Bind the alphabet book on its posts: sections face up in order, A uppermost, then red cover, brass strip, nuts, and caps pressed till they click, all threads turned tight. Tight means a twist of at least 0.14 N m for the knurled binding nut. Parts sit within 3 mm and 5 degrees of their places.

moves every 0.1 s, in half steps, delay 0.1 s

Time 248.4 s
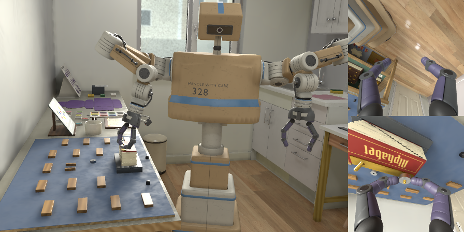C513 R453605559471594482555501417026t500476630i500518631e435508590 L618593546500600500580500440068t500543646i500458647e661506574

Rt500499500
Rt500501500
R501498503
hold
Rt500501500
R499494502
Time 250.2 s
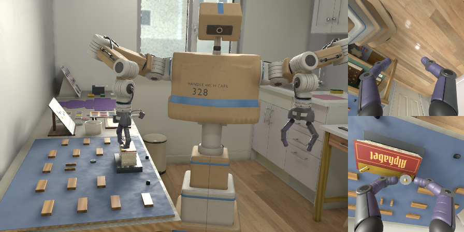C513 R453605560500600500543500410031t500476630i500524631e424511599 L618592546500600500580500440068t500543646i500458647e661506574

hold
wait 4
R500498504500456500500e500510496
R500498504500412500500
R499498502500394500500
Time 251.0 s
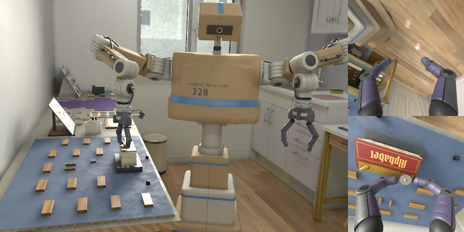C513 R454605560500600500561500421031t500476630i500524631e424512600 L618592546500600500580500440068t500543646i500458647e661506574

R499498502500392500500
R501498503500392500500
R501496503499390502500e499506497
R501496503499390502500
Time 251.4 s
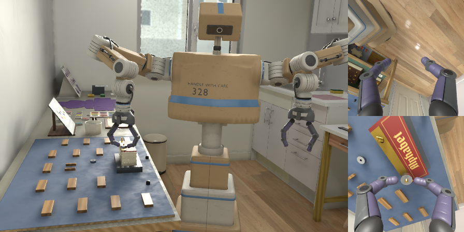C513 R453605560501600500599499486031t500476630i500524631e424512600 L618592546500600500580500440068t500543646i500458647e661506574

R501498503500392500500
R502498501500390500500
R502498501500392500500
R501496503500394500500
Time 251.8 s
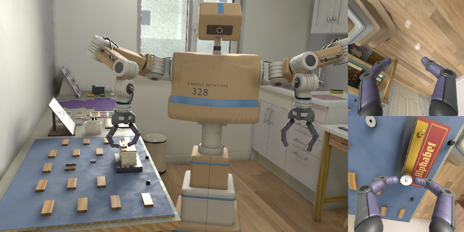C513 R454605560500600500580500560031t500476630i500524631e424512599 L618592546500600500580500440068t500543646i500458647e661506574

R498496504500390500500
R498498504497392501500
R501498503497390501500e498506499
R502498501500390500500
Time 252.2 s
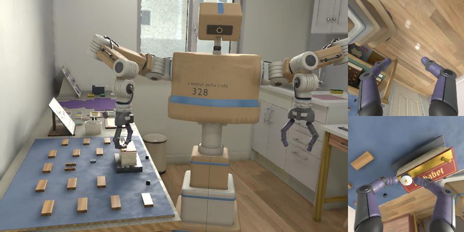C513 R453605560500600500513500599031t500476630i500524631e424511600 L618592546500600500580500440068t500543646i500458647e661506574

R501498503500394500500
R501498503500392500500
R501496503500392500500
R499496502500392500500e499508497
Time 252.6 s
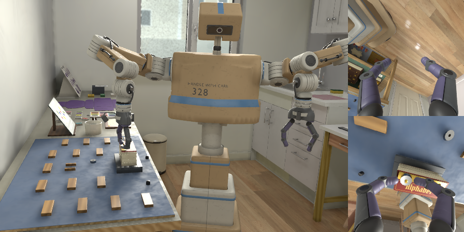C513 R453605560500600500439500579031t500476630i500524631e425511599 L618592546500600500580500440068t500543646i500458647e661506574

R499498502498392499500
R501502503498392499500
R501502503499392502500t500505500i500495500
R501502503499390502500e504506493
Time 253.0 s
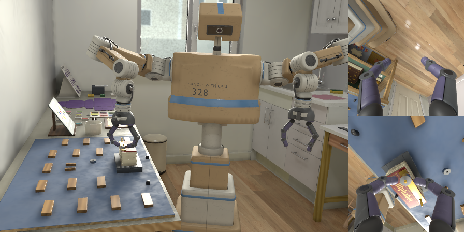C513 R454605560501600500401501514031t500476630i500524631e424512599 L618592546500600500580500440068t500543646i500458647e661506574

R501500503500396500500i500495500
R499502502500434500500t500498500i500499500
Rt500499499i500497499
R499500502500496500500t500502498i500495497
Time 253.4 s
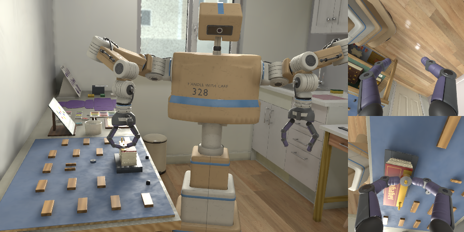C513 R453606560500600500410500457023t500479630i500519631e424513599 L618592546500600500580500440068t500543646i500458647e661506574

R501498503500506500500t500506497i500491496
R501498503500544500500
R501496503500584500500
R501496503500604500500
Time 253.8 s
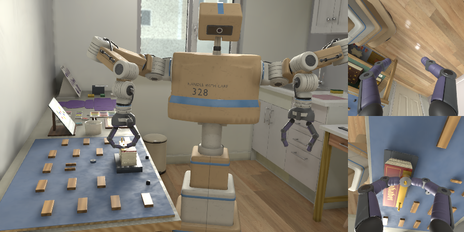C513 R453606560500600500403500476019t500481629i500516629e424514599 L618592546500600500580500440068t500543646i500458647e661506574

R501498503500608500500t500505499
R502498501500608500500i500493497e502500496
R502496501500610500500
R502496501500608500500
